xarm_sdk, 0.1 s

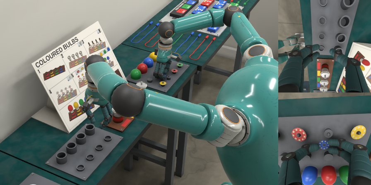R 517 -304 1, 1 1 -100, 1 100 1, 20, tips 0 -21 131, 12 16 131, -12 16 131. L 531 234 107, -1 0 -100, 100 -2 -1, 26, tips 0 22 146, 12 -21 147, -12 -21 146. Base. Camera -173 1337 1143, 36 -74 -57, -89 -45 2
right.set_servo_cartesian([516.9, -304.2, 0.8, 179.7, 0.6, 179.3])
right.set_gripper_position(135)
right.move_thumb(0.0, -21.3, 130.6)
right.move_index(11.5, 16.0, 131.3)
right.move_middle(-11.5, 15.8, 131.3)
left.set_servo_cartesian([531.4, 233.8, 107.4, -179.5, -0.2, 89.0])
left.set_gripper_position(172)
left.move_thumb(0.0, 22.0, 146.0)
left.move_index(11.5, -20.7, 146.7)
left.move_middle(-11.5, -20.6, 146.3)
base.move(0.0, 0.0, 0.0)

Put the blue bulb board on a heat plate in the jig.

right.set_servo_cartesian([516.9, -304.4, 0.3, 179.7, 0.5, 179.3])
right.set_gripper_position(35)
right.move_thumb(0.0, -18.3, 127.6)
right.move_index(11.5, 14.0, 129.3)
right.move_middle(-11.5, 13.8, 129.3)
left.set_servo_cartesian([531.5, 233.7, 107.3, -179.5, -0.2, 89.0])
left.set_gripper_position(176)
left.move_thumb(0.0, 22.1, 146.0)
left.move_index(11.5, -21.6, 146.6)
left.move_middle(-11.5, -20.8, 146.3)
